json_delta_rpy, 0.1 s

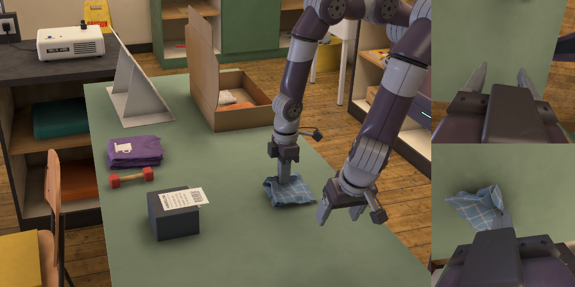R 449 -105 37, 0 -1 -100, 0 -100 1, 3. L 448 223 132, 1 -40 -92, -100 0 -1, 69. Base. Camera 926 1085 815, -20 -86 -47, -97 23 -1

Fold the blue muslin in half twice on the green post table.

{"right": {"position": {"x": -0.2, "y": -5.4, "z": -3.1}, "grip": 0.06}}
